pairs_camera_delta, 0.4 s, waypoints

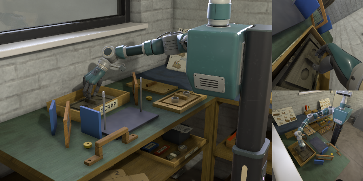R -220 23 1669, -23 87 44, -56 25 -79, 30, tips 15 25 124, 24 69 125, 6 69 125, -10 41 63, -21 40 58. Base. Camera 1486, -1 -94 -33

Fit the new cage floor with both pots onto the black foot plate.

position x=+4 y=-34 z=-10 grip=-13 thumb thumb_x=+1 thumb_y=+7 thumb_z=-1 index index_x=-1 index_y=-4 index_z=+0 middle middle_x=+1 middle_y=-4 middle_z=-1 ring ring_x=+0 ring_y=+0 ring_z=+2 little little_x=+0 little_y=-1 little_z=+1 | base forward=+0 left=+0 turn_left=+0.0
